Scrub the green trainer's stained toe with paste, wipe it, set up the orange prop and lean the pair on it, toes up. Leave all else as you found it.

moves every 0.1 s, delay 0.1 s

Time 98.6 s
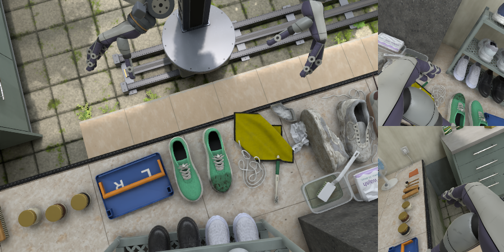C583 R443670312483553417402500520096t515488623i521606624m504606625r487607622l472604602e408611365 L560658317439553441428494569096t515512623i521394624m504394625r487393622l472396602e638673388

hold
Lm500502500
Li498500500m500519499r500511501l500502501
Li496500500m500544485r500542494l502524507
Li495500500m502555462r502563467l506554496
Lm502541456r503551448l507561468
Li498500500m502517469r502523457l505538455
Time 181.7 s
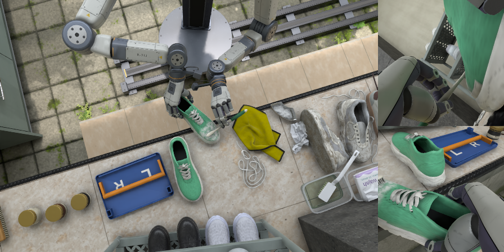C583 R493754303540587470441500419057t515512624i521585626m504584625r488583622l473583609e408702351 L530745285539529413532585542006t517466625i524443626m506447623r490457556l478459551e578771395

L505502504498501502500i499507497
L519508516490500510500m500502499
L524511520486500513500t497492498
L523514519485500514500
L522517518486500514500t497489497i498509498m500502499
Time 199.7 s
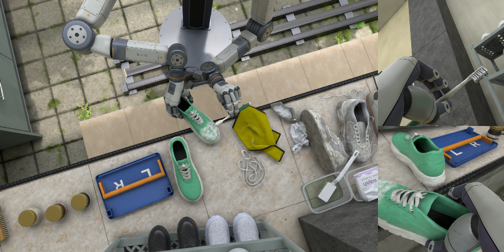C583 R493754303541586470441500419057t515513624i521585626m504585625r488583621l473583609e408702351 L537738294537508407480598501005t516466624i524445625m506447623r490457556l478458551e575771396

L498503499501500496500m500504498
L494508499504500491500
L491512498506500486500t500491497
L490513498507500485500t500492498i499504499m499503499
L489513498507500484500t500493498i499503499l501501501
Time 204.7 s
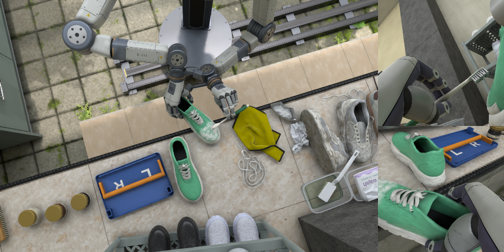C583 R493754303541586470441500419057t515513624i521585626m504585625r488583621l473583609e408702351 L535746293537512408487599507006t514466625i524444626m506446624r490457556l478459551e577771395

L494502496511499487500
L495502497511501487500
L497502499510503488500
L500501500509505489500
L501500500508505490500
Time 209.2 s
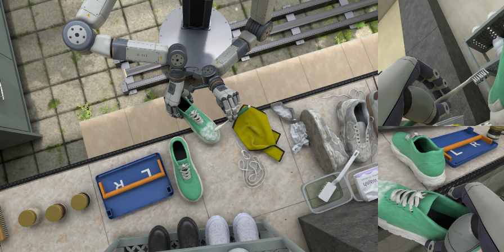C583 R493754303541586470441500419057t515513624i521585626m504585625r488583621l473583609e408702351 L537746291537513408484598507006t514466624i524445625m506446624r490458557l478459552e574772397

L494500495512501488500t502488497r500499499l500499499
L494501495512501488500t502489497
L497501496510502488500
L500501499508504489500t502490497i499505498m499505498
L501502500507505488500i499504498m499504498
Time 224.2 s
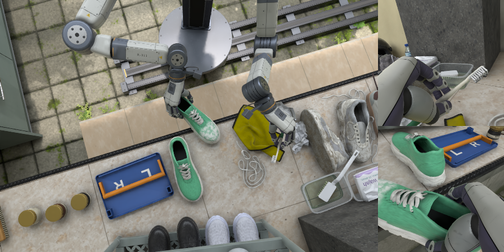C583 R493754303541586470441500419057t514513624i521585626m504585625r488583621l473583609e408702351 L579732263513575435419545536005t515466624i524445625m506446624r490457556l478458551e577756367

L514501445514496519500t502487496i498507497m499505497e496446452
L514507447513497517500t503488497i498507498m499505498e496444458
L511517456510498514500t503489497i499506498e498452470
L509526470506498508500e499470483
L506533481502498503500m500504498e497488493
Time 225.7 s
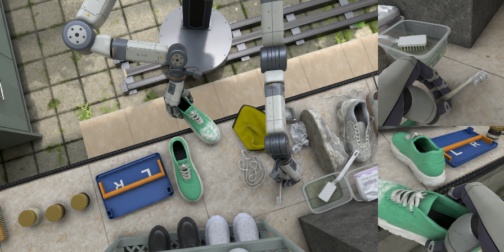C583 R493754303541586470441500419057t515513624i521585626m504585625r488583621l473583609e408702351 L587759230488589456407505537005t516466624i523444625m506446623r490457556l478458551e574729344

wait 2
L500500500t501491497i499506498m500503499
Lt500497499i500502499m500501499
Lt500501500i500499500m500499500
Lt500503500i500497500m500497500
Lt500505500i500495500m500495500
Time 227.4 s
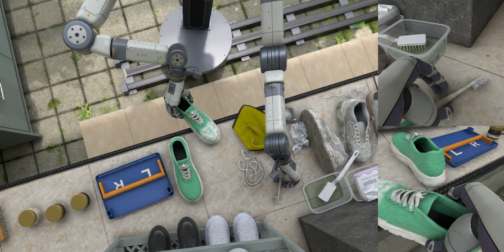C583 R493754303541586470441500419057t515513624i521585626m504585625r488583621l473583609e408702351 L587759230488589456407505537026t515474625i524433625m506433625r490459564l478460558e574729344

L492461519502499499500r500500502
L487471531505499498500r500500501
L482486541507499497500t500501500l501501501
L479496546508498497500
L477503549509498497500e499523516
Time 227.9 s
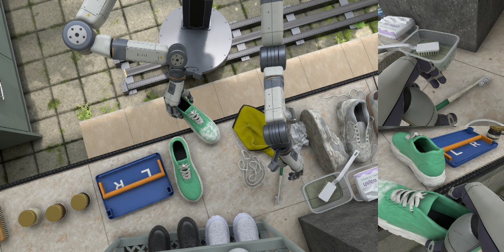C583 R493754303541586470441500419057t515513624i521585626m504585625r488583621l473583609e408702351 L582744242490591460407505536052t515487625i524420625m506420625r490459566l478461559e575734347

L476503549509498497500e499520515
L477503550509498497500
L477503549509498497500
L478503546509498498500
L479503541508499498500e464520515
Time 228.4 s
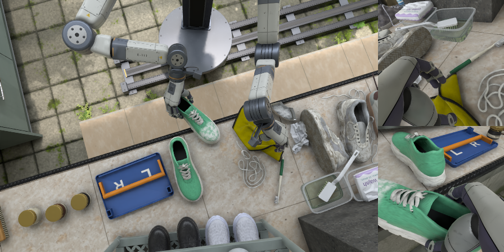C583 R493754303541586470441500419057t515513624i521585626m504585625r488583621l473583609e408702351 L571745268497596474406506533052t515487625i524420625m506420625r490459566l479461560e574745355

L485503531506499498500e451519516
L491503517e465511510
L498501505502499499500
hold
hold
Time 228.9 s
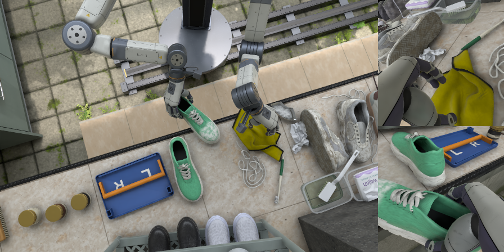C583 R493754303541586470441500419057t515513624i521585626m504585625r488583621l473583609e408702351 L564746281499598481405505531052t515487625i524420625m506420625r490459566l479461560e560752360

hold
hold
hold
L500500499
hold
hold
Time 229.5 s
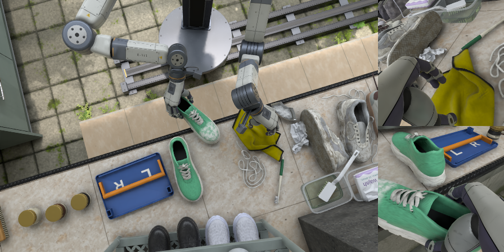C583 R493754303541586470441500419057t515513624i521585626m504585625r488583621l473583609e408702351 L564746281500598482405505531052t515487625i524420625m506420625r490459566l479461560e560752360

hold
L500512498
L500524496
L501529496
L501524496
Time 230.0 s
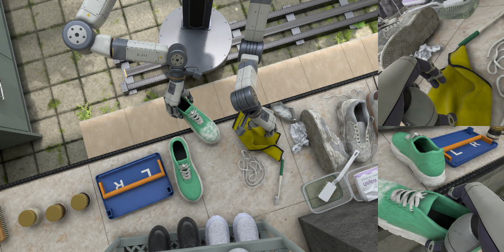C583 R493754303540586470441500419057t515513624i521585626m504585625r488583621l473583609e408702351 L564752280500598482405505531052t515487625i524420625m506420625r490459566l479461560e560754362

L500519498
L500513499
L500507500
hold
L500503500
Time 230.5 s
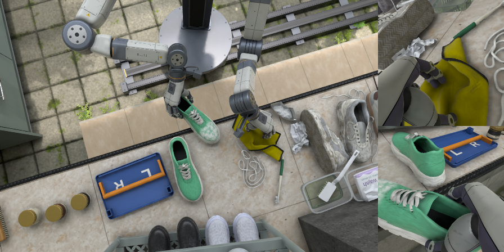C583 R493754303540586470441500419057t515513624i521585626m504585625r488583621l473583609e408702351 L565759279499598482405505531052t515486624i524420625m506420625r490459566l479461560e560756365

hold
Lt499501500
L500503500t499495500i500505500m500505500
hold
Li500505500m500505500
Lt500495500i500505500m500505500
Li500505500m500505500
Lt499495500i500505500m500505500
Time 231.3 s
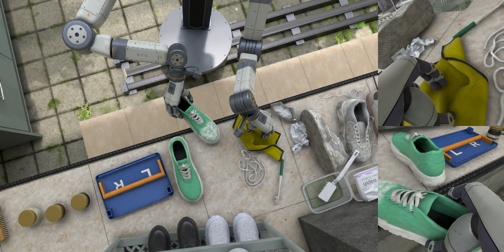C583 R493754303541586470441500419057t515513624i521585626m504585625r488583621l473583609e408702351 L564759279499598482405505531043t516483625i524426625m506426625r490459566l479461560e559756365

Lt499495500i500505500m500505500
Lt499495500i500505500m500505500
Lt499495500i500505500m500505500
Lt499494500i500505500m500505500
Lt499494500i500505500m500505500
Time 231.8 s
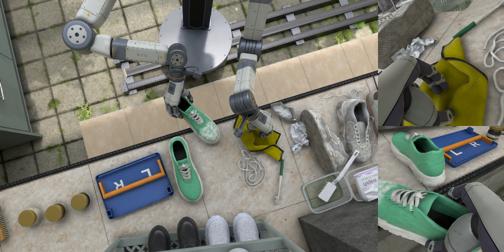C583 R493754303541586470441500419057t515513624i521585626m504585625r488583621l473583609e408702351 L564759279499598482405505531030t516479625i524434625m506434625r490459566l479461560e559756365

Lt499494500i500505500m500505500
Lt499493500i500506500m500505500
Lt499493500i500506500m500505500
Lt499493500i500506500m500505500
Lt499493500i500506500m500506500
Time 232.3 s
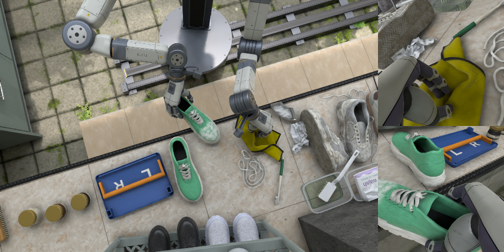C583 R493754303541586470441500419057t515513624i521585626m504585625r488583621l473583609e408702351 L564759279499598482405505531014t516471625i524442626m506441626r490459566l479461560e559756365

Lt499493500i500506500m500506500
Lt500493499i500507499m500506499
Lt500492499i500506498m500506499
Lt500495499i499503499m500502499
Lt501483494i497508497m499507496r500500498l500500498
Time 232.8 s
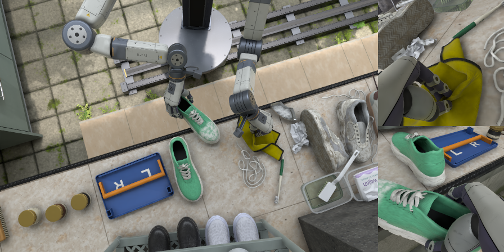C583 R493754303541586470441500419057t515513624i521585626m504585625r488583621l473583609e408702351 L564759279499598482405505531001t515465626i525450626m507448626r490459566l479461560e559756365

Lt502472489i495514495m498513493r500500497
Lt504465483i494518492m498516490l501500497
Lm500515491r500500497
Lt504467484r500500497l501499497
L501503500r500500497
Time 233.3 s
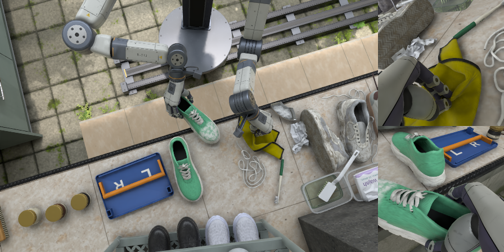C583 R493754303541586470441500419057t515513624i521585626m504585625r488583621l473583609e408702351 L564759279499598482405505531000t516462625i525451625m506451625r490460562l479461557e559756365

Lt503467484r500500497l500500498
Lr500500497l500500498
Ll500500498
Lr500499497l500499498
hold
L500503499l500499499
Lr499499499l500499499
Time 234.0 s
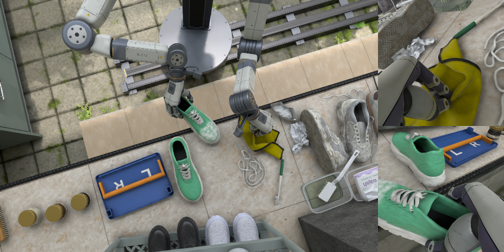C583 R493754303540586470441500419057t515513624i521585626m504585625r488583621l473583609e408702351 L565759279499598482405505531000t516462625i525451625m507450625r491459557l479459552e560756365

L500501500
L500484501r499499499l500499499
L500463501r500499499
L499449502
L499446503r500499500e481479480
L499447503e465477483
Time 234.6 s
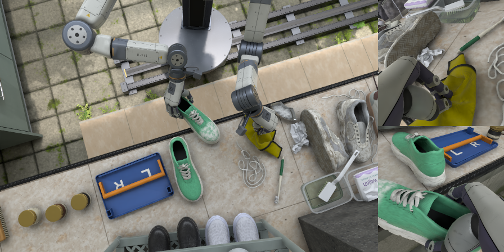C583 R493754303541586470441500419057t515513624i521585626m504585625r488583621l473583609e408702351 L564744280500598482405505531000t516462625i525451625m507450625r490457556l478458551e559752360

L497449503500501500500e460475485
L492451503498505500500e470476487
L486455502495510499500e482481490
L479464500492516499500e497491494
L473474499490522500500e509501498
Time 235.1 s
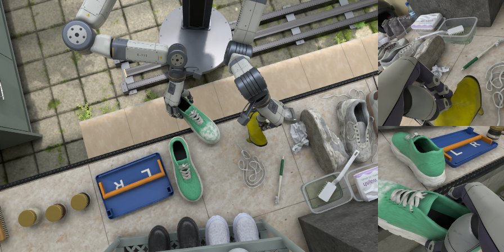C583 R493754303541586470441500419057t515513624i521585626m504585625r488583621l473583609e408702351 L560719281498597477409507540000t516462625i525451625m507450625r490457556l478458551e544740352

L471484498489524500500e517508502
L471491498489524500500e521511504
L470495498489524500500e524512505
L470496497489524501500e527511505
L470496497489524501500e529509504
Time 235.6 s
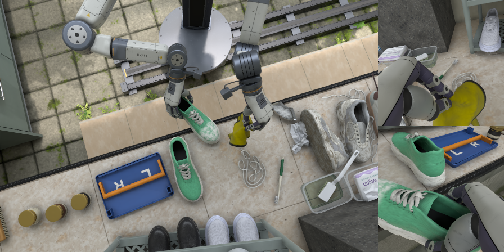C583 R493754303541586470441500419057t515513624i521585626m504585625r488583621l473583609e408702351 L544712279486592463433519572000t516462625i525450625m507451625r490457556l478458551e552743353

L470497497489525501500e531508504
L470497497489525501500e534506504
L470498497489524501500e536503504
L471505497489524501500e539504507
L473514496490523501500m498514492e534508512
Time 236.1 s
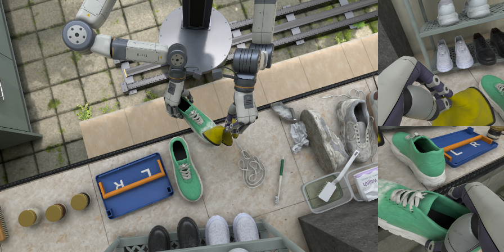C583 R493754303541586470441500419057t515513624i521585626m504585625r488583621l473583609e408702351 L528710277468584455468535588000t517462625i525450625m507451625r490457556l478458551e568746354

L481528497493517501500e523516520
L488540498495511501500e514522526
L494547499e510524529
L498546499
L500541500
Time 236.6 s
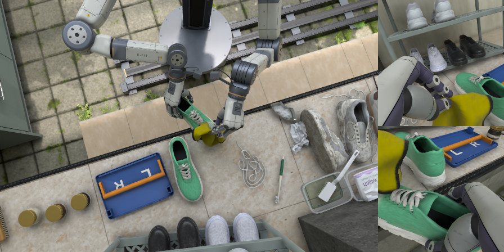C583 R493754303541586470441500419057t515513624i521585626m504585625r488583621l473583609e408702351 L520727276458579456488543589000t516462625i525450625m506451625r490457556l478458551e579754364

L501532500
L501519500
L500507500
hold
hold
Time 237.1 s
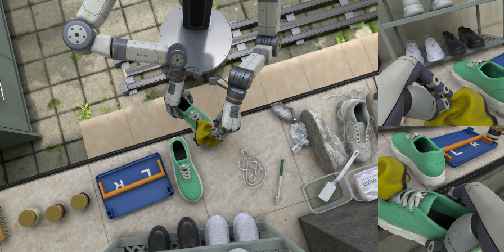C583 R493754303541586470441500419057t515513624i521585626m504585625r488583621l473583609e408702351 L520738276458579456488543589000t516462625i525450625m506451625r490457556l478458551e580759372

hold
L500507501
L499514502
L498519502
L498517501
L499511501
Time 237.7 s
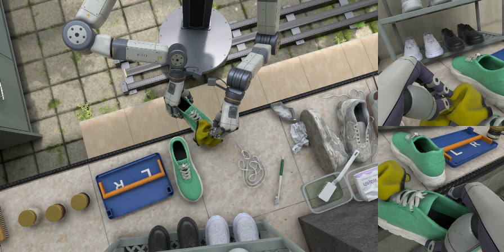C583 R493754303541586470441500419057t515513624i521585626m504585625r488583621l473583609e408702351 L519743276458579456487544589000t516462625i525450625m506451625r490457556l478458551e580761375

hold
hold
hold
L505505509
L510505518
L514507523
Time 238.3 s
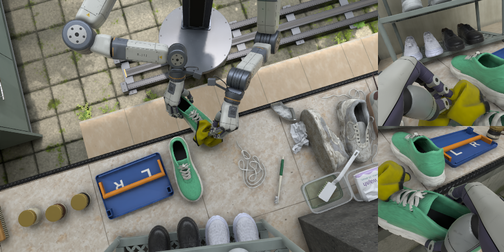C583 R493754303540587471441500419057t515513624i521585626m504585625r488583621l473583609e408702351 L520744278457578455487544589000t516462625i525450626m506451625r490457556l478458551e581762377

L511507520
L493502500
L473497480
L460499469500501500500e475488467
L463504473e484486471
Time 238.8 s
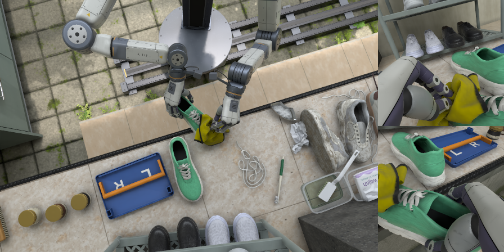C583 R493754303540587470441500420057t516513624i521585626m504585625r488583621l473583609e408702351 L519745281457579456487544589000t516462625i525450625m506451625r490457556l478458551e580764379

L489502497e503494491
L515497523
L531498538
L529503535
L506502508
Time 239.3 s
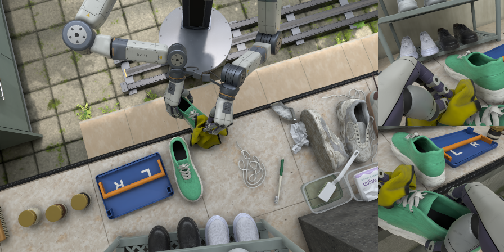C583 R493754303541586470441500419057t515513624i521585626m504585625r488583621l473583609e408702351 L516745283457579456488544589000t516462625i525450626m506451625r490457556l478458551e583762378

L482498479
L468500463
L471505467e478488473
L496503491e504493490
L523497516e526500510
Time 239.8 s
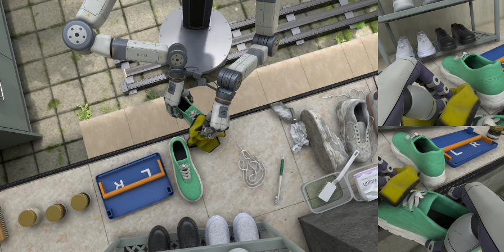C583 R493754303541586470441500419057t515512624i521585626m504584625r488583621l473583609e408702351 L510746276457579456488543589000t516462625i525450625m506451625r490457556l478458551e577760372

L538498531e537506526
L535504529e534505528
L510502504e510500506
L484498477
L469500462
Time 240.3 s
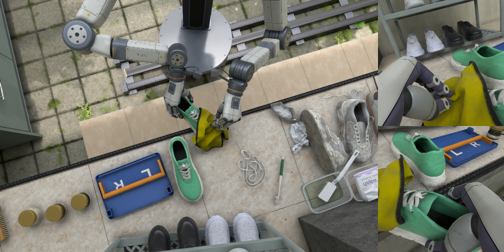C583 R494754303540587470441500419057t515512624i521585626m504585625r488583621l473583609e408702351 L522746284457579456488544589000t516462625i525450625m506451625r490457556l478458551e590761379

L472505465
L497502490
L523496517
L538498531
L534504529
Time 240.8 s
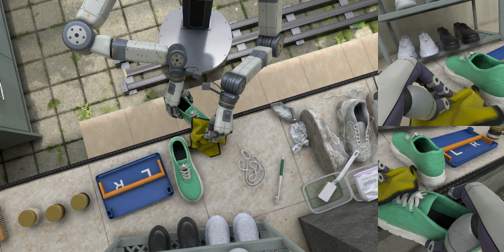C583 R493754303541586470441500419057t515512624i521585626m504584625r488583621l473583609e408702351 L516746275457579456488543589000t516462625i525450625m506451625r490457556l478458551e583759373

L510503504e512499505
L484498477e485493480
L469500462e469491469
L471505466
L495502492
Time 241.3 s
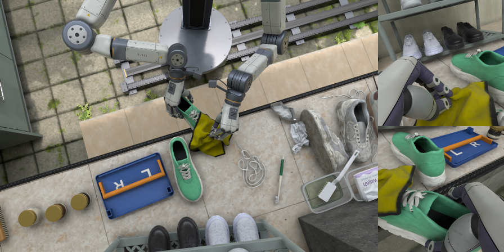C583 R493754303541586470441500419057t515512624i521585626m504584625r488583621l473583609e408702351 L518746274457579456488543589000t516462625i525450625m506451625r490457556l478458551e585758372

L518496516
L520495519
L509498509
hold
hold
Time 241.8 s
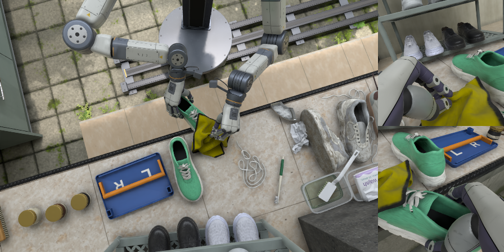C583 R494754303540587470441500419057t515512624i521585626m504584625r488583621l473583609e408702351 L521745275457579456488544589000t516462625i525450625m506451625r490457556l478458551e587759374

hold
L505502509
L510505517
L514506521
L511506517
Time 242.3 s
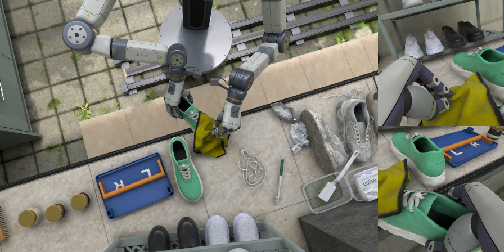C583 R493754303541586470441500419057t515512624i521585626m504584625r488583621l473583609e408702351 L522746279457579456488544589000t516462625i525450625m506451625r490457556l478458551e589760377

L493500499
L475496480
L463499470
L466506473e470494477
L488505496
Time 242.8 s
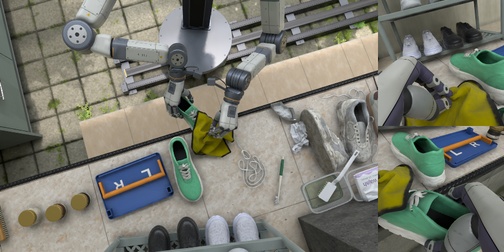C583 R493753303540587470441500420057t516513624i521585626m504584625r488582621l473583609e408702351 L517746276457579455488544589000t516462625i525450626m506451625r490457556l478458551e584760374

Rt498528494m501491498r500496500 L514499520
L529500536
L528506536
L505505512
L479499484
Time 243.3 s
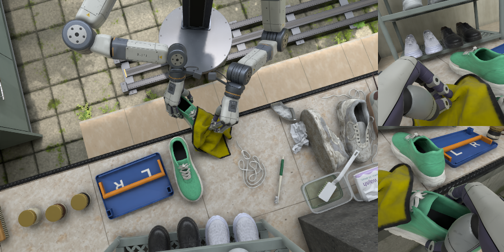C583 R493754303540586470441500419057t515512624i521585626m504585625r487583621l473583609e408702351 L521747284457578455488544589000t516462625i525450626m506451625r490457556l478458551e589761380

L464501470
L465507472
L488506495e492499495
L514500520e517504513
L530501535e531507527
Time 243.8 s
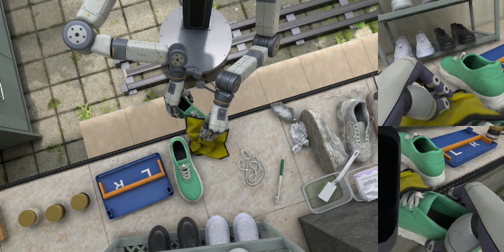C583 R493754303540587470440500420057t515512624i521585626m504584625r487583621l473583609e408702351 L510746276457579456488544589000t516462625i525450626m506451625r490457556l478458551e579760372

Rt503529495i499488499 L529506534e530507529
Rt508531495i499491499m500493499l499501500 L508506509
L485504480
L471506463
Ri500486500m500492499l500499500 L472509464
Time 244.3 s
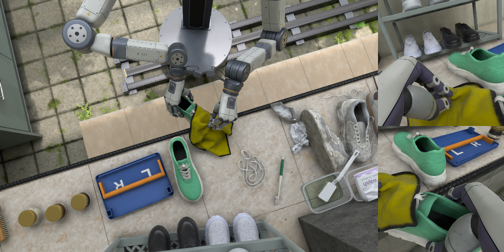C583 R494753303541586471441500419057t515512624i521585625m504584625r487582621l472583609e408702351 L517745283457578455488544589000t516462625i525450626m506451625r490457556l478458551e585761378

L495506488
L522499513
L537500528e536504524
L536507527e536503526
L512506504e512500506
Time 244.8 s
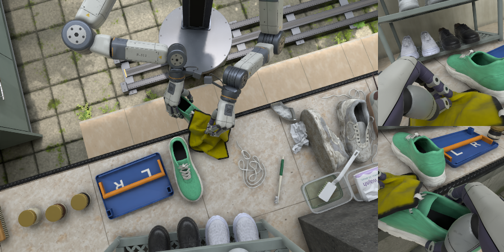C583 R493753303541586471441500419057t515512624i521584626m504584625r488583621l472583609e408702351 L518745281457578455488544589000t517462625i525450626m506451625r490457556l478458551e586761377

L487500478e485495483
L471501463e470492471
L472507465
L493505491
L517498519
